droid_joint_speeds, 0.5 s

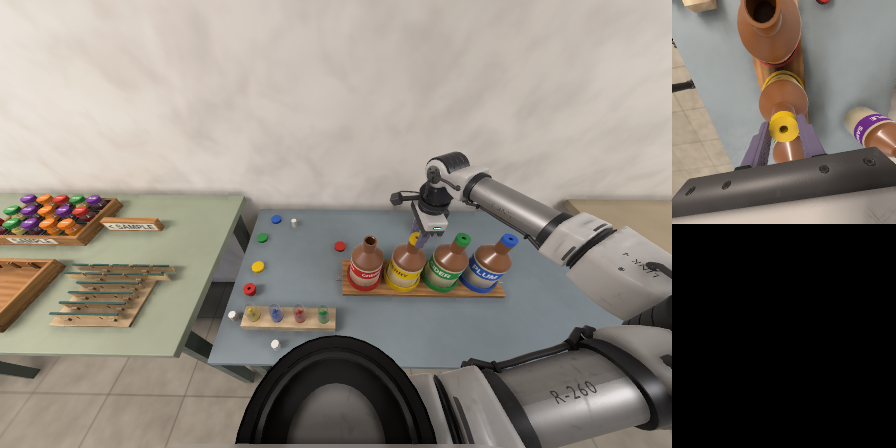R joints 86 103 -93 112 -79 82 -68, 639 -227 974, 1 0 -100, 100 5 1, 35. Torso joints 674. Base. Head 0 48. Camera 246 1 1464, 67 0 -74, 0 -100 0

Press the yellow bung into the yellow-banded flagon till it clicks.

[0.00, 0.01, 0.01, 0.00, 0.01, 0.01, 0.00, 0.75, -0.002, 0.000, 0.000, 0.000, 0.00, 0.00]
